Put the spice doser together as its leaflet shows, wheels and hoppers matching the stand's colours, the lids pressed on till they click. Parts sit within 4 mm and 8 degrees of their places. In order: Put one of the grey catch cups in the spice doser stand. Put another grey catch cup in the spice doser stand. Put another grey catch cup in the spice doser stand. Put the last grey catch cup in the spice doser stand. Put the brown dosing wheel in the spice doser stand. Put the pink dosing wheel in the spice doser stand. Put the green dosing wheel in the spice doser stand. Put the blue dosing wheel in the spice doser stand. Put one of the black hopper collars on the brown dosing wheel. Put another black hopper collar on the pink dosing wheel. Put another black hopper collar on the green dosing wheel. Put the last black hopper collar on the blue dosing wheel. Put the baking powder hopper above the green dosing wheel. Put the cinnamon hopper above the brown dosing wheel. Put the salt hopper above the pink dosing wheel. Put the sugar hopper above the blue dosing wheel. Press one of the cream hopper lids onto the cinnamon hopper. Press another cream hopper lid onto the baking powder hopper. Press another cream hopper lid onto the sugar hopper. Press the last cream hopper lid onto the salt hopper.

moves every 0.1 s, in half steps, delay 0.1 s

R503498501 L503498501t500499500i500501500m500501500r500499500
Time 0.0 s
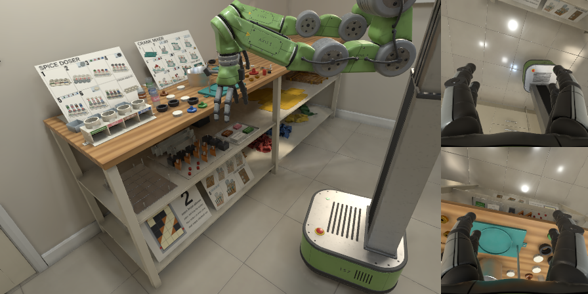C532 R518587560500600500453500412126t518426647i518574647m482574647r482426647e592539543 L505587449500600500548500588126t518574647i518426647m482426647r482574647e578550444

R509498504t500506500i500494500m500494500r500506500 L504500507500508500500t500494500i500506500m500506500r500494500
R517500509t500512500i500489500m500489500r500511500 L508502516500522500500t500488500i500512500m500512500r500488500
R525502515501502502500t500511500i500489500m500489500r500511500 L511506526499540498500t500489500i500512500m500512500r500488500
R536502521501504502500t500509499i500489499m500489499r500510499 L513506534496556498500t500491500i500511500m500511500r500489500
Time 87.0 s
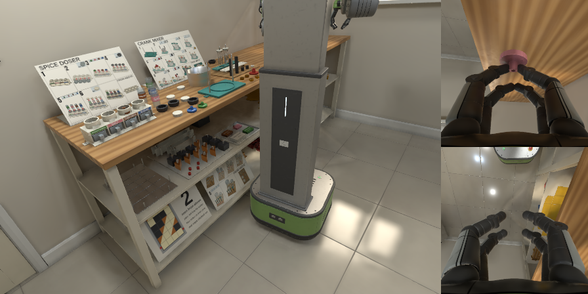C532 R667562656500600500416500554027t518479647i518522647m482521647r482478646e654527585 L583570710527587541416500554009t519510647i518485646m482494644r482507644e564548616

Li500511496 B449496577
R506500499500502500500 Lm500502499r500498499 B451495575
Li500510496 B455496570
Lt500493498i500509497m500501500r500499500 B461497561
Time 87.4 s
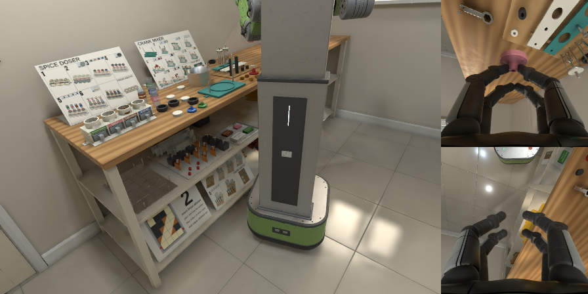C532 R635562651500600500407500536027t518479647i518522647m482521647r482478646e637527580 L541570686518587546406500535009t519510647i518485646m482494644r482507644e543548591

Lt500494498 B468498549
Li500508497m500500501r500500501 B476498535
Lt500495498i500507498m500499501r500501501 B487499520
Lt500496499i500505499m500497501r500502501 B494501510
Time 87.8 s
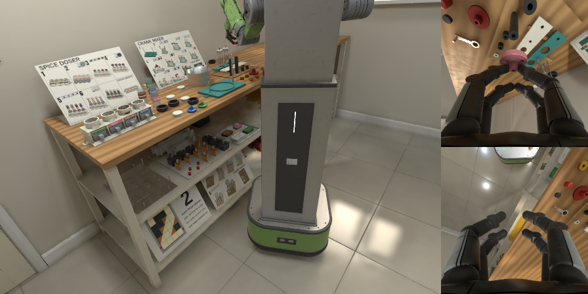C532 R616562644500600500403500524027t518479647i518522647m482521647r482478646e627527574 L519569667512587548403500523009t519511647i518485647m482493645r482508645e531548572

Li500504499r500503501 B494506514
L503502505498500501500t500497499m500497501r500503501 B488512527
L495498496i500504499m500497501r500503501 B481517542
Lt500498499 B475522555
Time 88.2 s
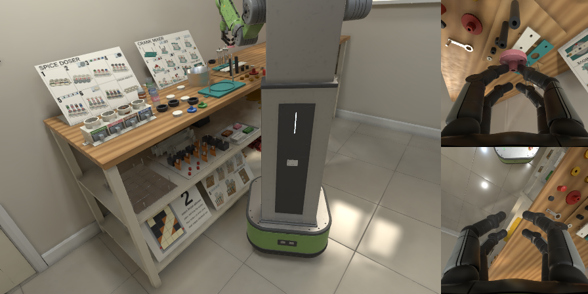C532 R608563646499600499402499518027t518479647i518522647m482521647r482478646e621527574 L509570663508588547402499518010t519511648i518484647m482490646r482510646e526548567

Li500503499r500502500 B469526566
B465528573
Lm500499500 B463529577
Lr500501500 B464529578
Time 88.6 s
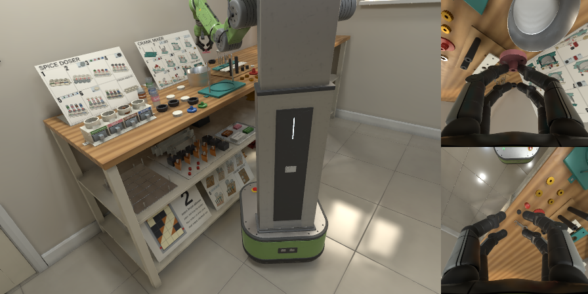C532 R570562636500600500400500499027t518479647i518522647m482521647r482478646e600527570 L470570635500587549400500499011t519511648i518484647m482488646r482512646e508548547

B465528575
B468526569
B472523560
R503498498 Li500504499m500501500r500499500 B478519549
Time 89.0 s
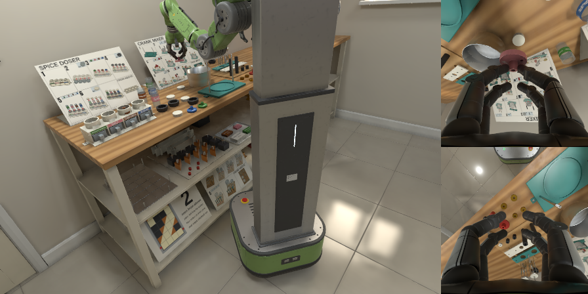C532 R534562622500600500402500479027t518479647i518522647m482521647r482478646e576527562 L436570599490587547402500478011t519511648i518484647m482488646r482513646e491548520

Lt500497499 B484514534
B492508519
B497504510
B497507514
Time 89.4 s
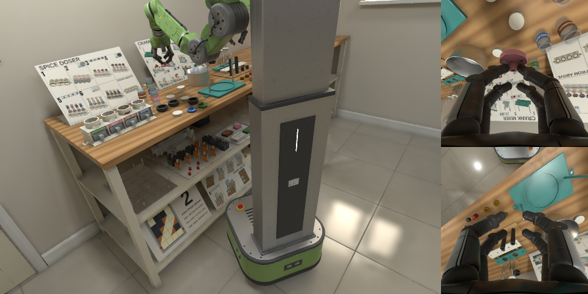C532 R519562612500600500404500471027t518479647i518522647m482521647r482478646e565527556 L424569581486587547405501470011t519511647i518484647m482489646r482512646e484548505

Lt500498499m500499500r500501500 B493516527
B489525543
Li500503499 B486533557
B483539567
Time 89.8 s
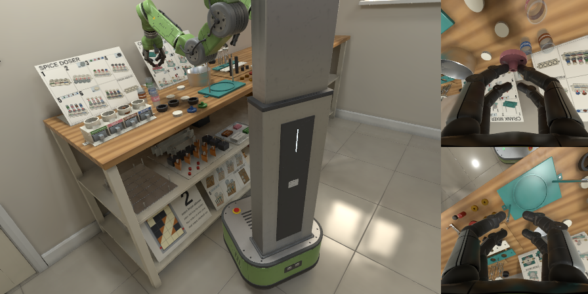C532 R505563606499600499407499462027t518479647i518522647m482521647r482478646e555527553 L412569567481588544408499461011t519511647i518484647m482488646r482513646e479548497

Lt500497498i500505498m500501499r500498499 B480543574
Lt500496498i500507497m500503499r500497499 B479544577
Lt500495498i500508497m500504499r500496499 B479543577
Lt500492497i500512496m500508498r500493498 B481540573
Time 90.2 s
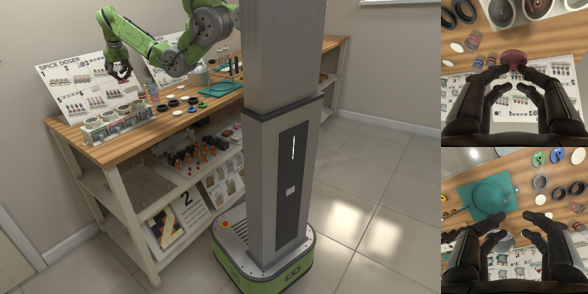C532 R466562579500600500417500444027t518479647i518522647m482521647r482478646e529527540 L384570521473587540418500443010t519511647i518485647m482489645r482511645e466548469

Lt500489496i500515494m500510496r500490496 B483536566
Lt500490496i500514495m500507497r500493497 B486531555
Lt500492497i500511496m500502499r500497499 B489525542
Lt500494498i500508497m500499500r500501500 B493516528
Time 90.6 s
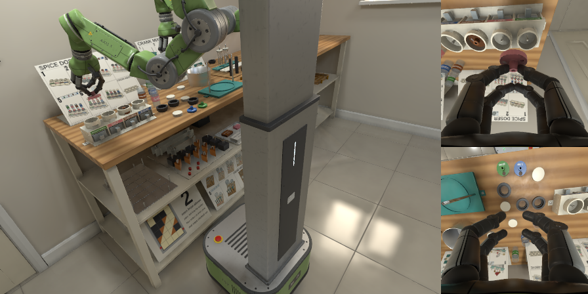C532 R441562552500600500429500430027t518479647i518522647m482521647r482478646e508527524 L370570481466587535429500430009t519510647i518485647m482494644r482507644e459548443

Lt500495499i500507498m500498501r500502501 B497507513
Lt500496498i500505498m500497501r500503501
Lt500496498i500504499m500497501r500503501
Lt500497498m500497501r500503501
